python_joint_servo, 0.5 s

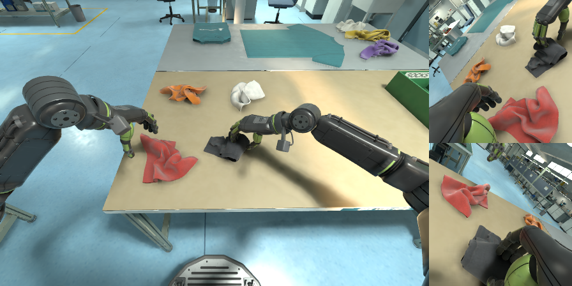R joints 56 47 -64 101 84 -46 -20, 502 -95 855, 10 21 -97, 45 86 24, 37, tips 15 22 124, 21 74 125, 4 73 125, -13 74 122, -28 76 109. L joints 45 51 -29 130 61 -93 30, 421 197 959, -1 0 -100, -91 41 1, 80, tips 15 1 124, 20 -94 125, 4 -94 125, -13 -95 122, -27 -95 107. Torso joints 370. Base. Head 0 50. Camera 99 0 1335, 64 0 -77, 0 -100 0
right.servo_j([0.981, 0.814, -1.117, 1.755, 1.468, -0.795, -0.356])
right.gripper.move(0.037)
right.move_thumb(0.015, 0.022, 0.124)
right.move_index(0.021, 0.074, 0.125)
right.move_middle(0.004, 0.073, 0.125)
right.move_ring(-0.013, 0.074, 0.122)
right.move_little(-0.028, 0.076, 0.109)
left.servo_j([0.784, 0.891, -0.502, 2.269, 1.061, -1.625, 0.528])
left.gripper.move(0.080)
left.move_thumb(0.015, 0.001, 0.124)
left.move_index(0.020, -0.094, 0.125)
left.move_middle(0.004, -0.094, 0.125)
left.move_ring(-0.013, -0.095, 0.122)
left.move_little(-0.027, -0.095, 0.107)
torso.move(0.370)
base.move(0.000, 0.000, 0.000)
head.move(0.001, 0.872)

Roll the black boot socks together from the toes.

right.servo_j([0.939, 0.787, -1.130, 1.715, 1.445, -0.753, -0.387])
right.gripper.move(0.038)
right.move_thumb(0.015, 0.021, 0.124)
left.move_thumb(0.015, 0.000, 0.124)
left.move_little(-0.027, -0.096, 0.107)
